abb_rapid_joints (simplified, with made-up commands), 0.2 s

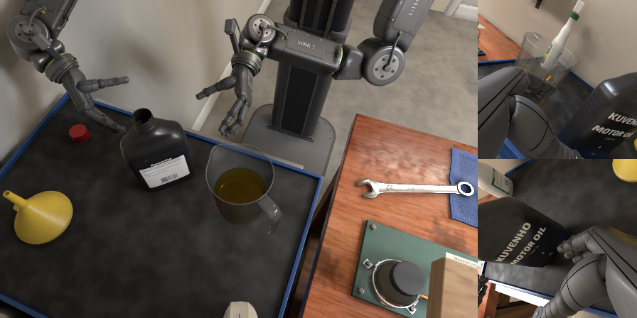R joints 71 52 -83 55 -38 70 -159, 578 -274 130, -36 89 -26, 79 14 -60, 81, tips 13 -10 103, 18 89 104, 3 90 105, -11 90 102, -24 88 86. L joints 28 2 -66 101 -42 -81 145, 520 -99 117, 75 -57 -34, -61 -80 0, 81, tips 13 10 103, 18 -89 104, 3 -89 105, -11 -90 102, -24 -87 86. Torso joints 861. Camera 875 108 642, -45 -19 -87, -37 93 -1
T_ROB_R: MoveAbsJ [71.1,51.9,-83.0,55.1,-37.6,69.6,-159.1], v10, fine, tool0;
T_ROB_R: g_MoveTo 80.6;
T_ROB_R: Set_thumb [12.6,-10.4,103.3];
T_ROB_R: Set_index [17.7,89.0,104.3];
T_ROB_R: Set_middle [3.3,89.6,105.3];
T_ROB_R: Set_ring [-10.5,89.9,102.2];
T_ROB_R: Set_little [-23.7,87.9,85.8];
T_ROB_L: MoveAbsJ [28.5,2.2,-66.1,100.9,-41.6,-80.9,145.1], v10, fine, tool0;
T_ROB_L: g_MoveTo 80.6;
T_ROB_L: Set_thumb [12.9,10.2,103.0];
T_ROB_L: Set_index [17.7,-89.2,104.2];
T_ROB_L: Set_middle [3.1,-89.3,105.2];
T_ROB_L: Set_ring [-11.0,-89.9,102.0];
T_ROB_L: Set_little [-23.5,-87.2,86.2];
Set_torso [860.8];

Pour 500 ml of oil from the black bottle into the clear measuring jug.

Stop;
